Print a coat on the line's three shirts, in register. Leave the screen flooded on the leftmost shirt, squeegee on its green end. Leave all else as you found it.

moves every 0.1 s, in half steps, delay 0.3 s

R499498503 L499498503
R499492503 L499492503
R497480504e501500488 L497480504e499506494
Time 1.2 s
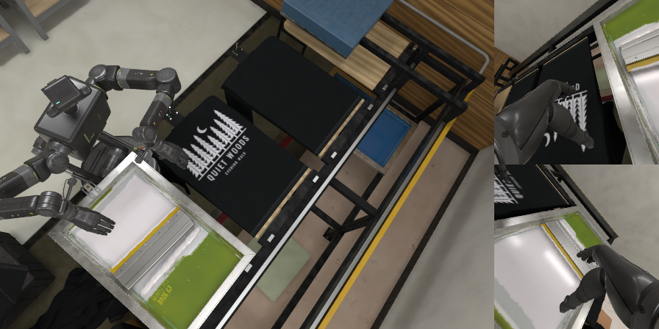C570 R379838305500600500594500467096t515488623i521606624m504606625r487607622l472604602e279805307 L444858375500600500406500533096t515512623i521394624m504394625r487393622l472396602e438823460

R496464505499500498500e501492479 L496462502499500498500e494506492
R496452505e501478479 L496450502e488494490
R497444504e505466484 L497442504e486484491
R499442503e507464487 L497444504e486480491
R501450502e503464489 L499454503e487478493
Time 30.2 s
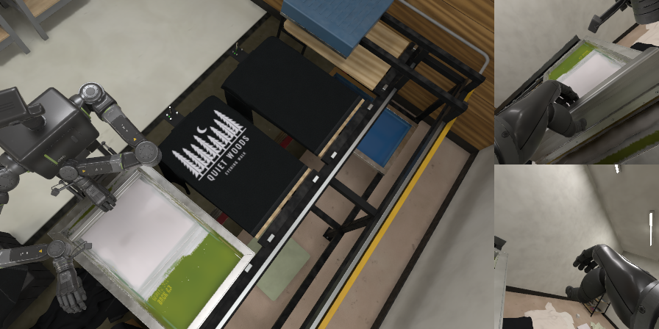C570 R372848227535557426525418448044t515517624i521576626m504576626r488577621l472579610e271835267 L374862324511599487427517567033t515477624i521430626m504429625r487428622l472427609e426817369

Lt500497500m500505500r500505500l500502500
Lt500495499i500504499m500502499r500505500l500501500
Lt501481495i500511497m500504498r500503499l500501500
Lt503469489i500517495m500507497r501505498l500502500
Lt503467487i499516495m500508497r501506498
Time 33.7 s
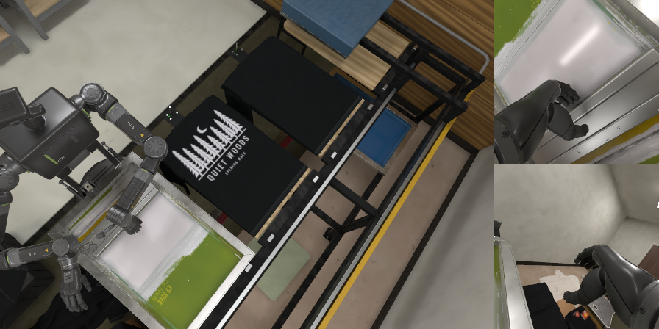C570 R373853231526579444507441419065t515507624i521587626m504587626r487588622l473588609e281841267 L394882308458582539440442555060t515491624i521416625m504416626r488416622l472413609e432822377

R504510512536522495500 L550452515492468480500i500505501
R502508512536522495500 L561454531492456475500i500508502
R502508512536520495500 L562464547494448471500
R501510511536520495500 L563470557496444471500
R503512510536520495500 L562472558499444471500i500502500e521470532
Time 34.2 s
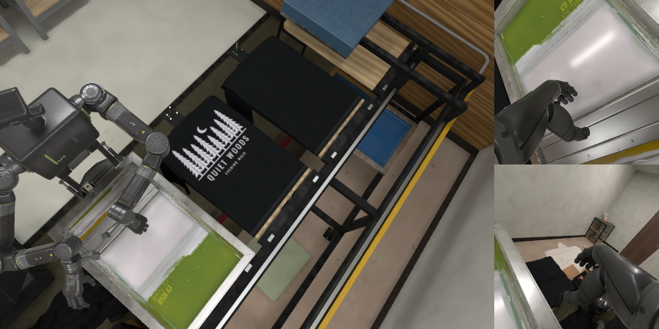C570 R374857235522593470486473405065t515507624i521587626m504587626r487588622l473588609e293845267 L405873308462589525422455544069t515494624i521409625m504412626r487412622l473411609e436815381

R503512510536522495500 L562474558499442471500e516466527
R503512510536520495500e527498500 L563474557499440471500e512448523
R501512511534520496500e511478487 L562474558499442471500e506428517
R498512510534520496500e502468481 L561474556499444471500e499416512
R498510510533520494500e501470484 L560476555496444475500e498424514
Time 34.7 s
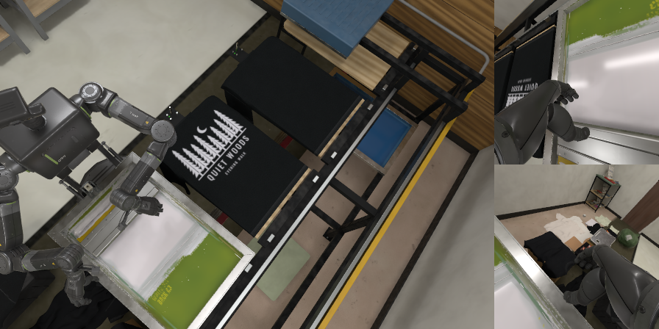C570 R375860238523597495469502405065t515507624i521587626m504587626r487588622l473588609e300848268 L421867320477597508403476504067t515494624i521413626m504412626r487412622l473411609e441809388

R501512511533520494500e502478490 L564482555492446484500e506452529
R502516512531518495500e503484494 L567492551487450500500e519488553
R504518512529516496500e500488496 L570506547477454516500e530516579
R503526510525514496500e494492497 L569516546469456527500e532530596
R500534509519510497500e489494497 L567520542465460532500e527544605
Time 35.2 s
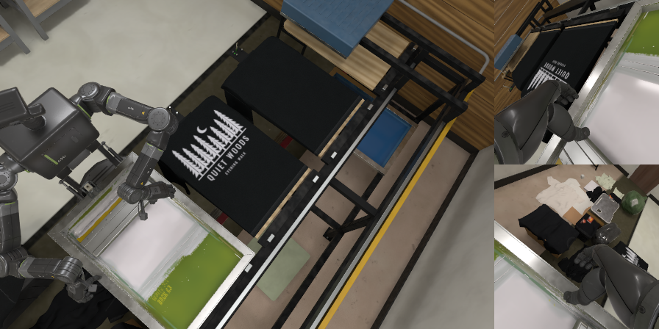C570 R375864241529594519454531417065t515507624i521587626m504587626r487588622l473588609e301842265 L438862333495600496410494457067t515494624i521413626m504412626r487412622l473411609e442792394

R497542506512506498500e485494497 L558530538468464530500
R497542504506504499500e485494497 L546548532474470525500
R499536503e489494497 L528558519483482515500
R498526501 L514558509492492506500
R498514501500500500500 L502542504
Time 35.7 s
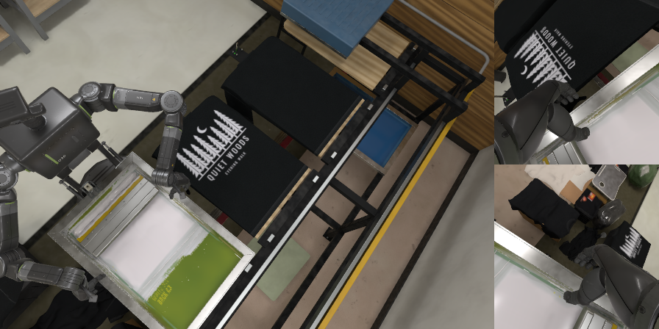C570 R376874243534588533448547429065t515507624i521587626m504587626r487588622l473588609e299839264 L455869343477590464439458433067t515494624i521413626m504412626r487412622l473411609e450802420

L498520501
hold
hold
hold
hold
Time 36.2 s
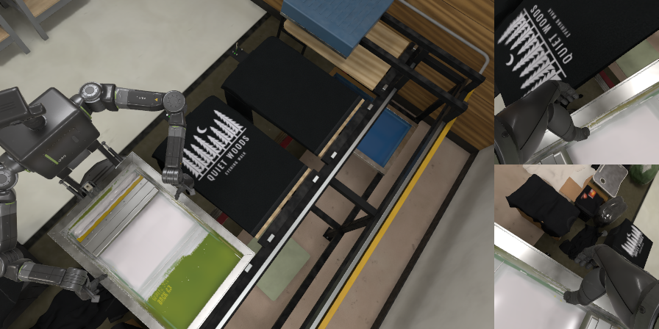C570 R376878243534588533447547429065t515507624i521587626m504587626r487588622l473588609e298839264 L456878343476588460442454433067t515494624i521413626m504412626r487412622l473411609e450807422

hold
L498496501
hold
L498496501
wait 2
R509526513t500505500i500497500m500495500r500495500l500498500 L488526490t500493501i500504500m500505500r500505500l500503500
R517552525l500498500 L480552479l500503500
R517554525t500505500i500497500m500495500r500495500l500499499 L481554481i500504500m500505500r500505500l500502500
R510530515t500504500i500496500m500495500r500495500l499502499 L489530488t500497500i500504500m500505500r500505500l499499499
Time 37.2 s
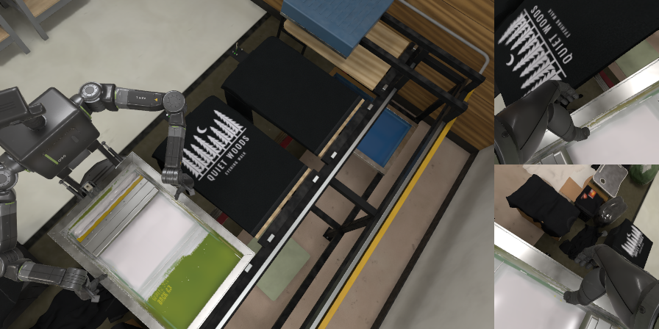C570 R376878243534588533448547429065t515507624i521587626m504587626r487588622l473588609e298839264 L456878343476588460442454433067t515494624i521413626m504412626r487412622l473411609e450807422

R504510507t500504500m500495500r500495500l499503498 L495512496t500497500i500505500m500505500r500505500l499497498
Rt500504500i500496500m500494500r500495500l499504498 L496502502498500501500i500505500m500506500r500505500
Rt500504500i500495500m500494500r500495500l499508498 Lt500496500i500505500m500506500r500505500l499492498
Rt500504500i500495500m500494500r500499500 L499498503t500496500i500505500m500506500r500505500
Rt500504500i500494500m500499500r500501500 Lt500496500i501500500m500506500r500500499
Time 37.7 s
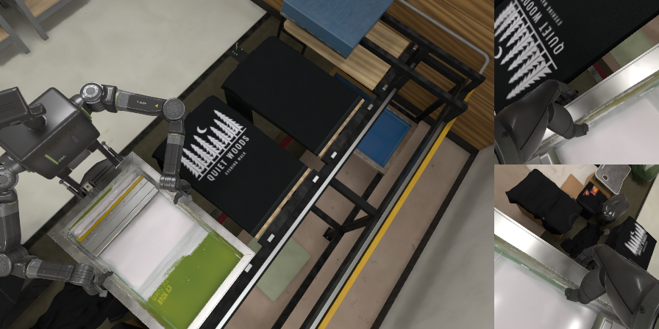C570 R380888247534588533448547429052t515514624i521581626m504579626r488579622l473583611e300844266 L453888339476588460442454433052t515487625i521420626m504420626r487420622l474418611e449812417

Rt500504500i500500499r500501500 Lt500495500m500506500r500499500
Rt500504500m500501499 Lt500495500i500499500m500501500
Rt500504500 Lt500495500m500500499
Rt500504500 Lt500495500
Rt500503500i500500501 Lt500495499
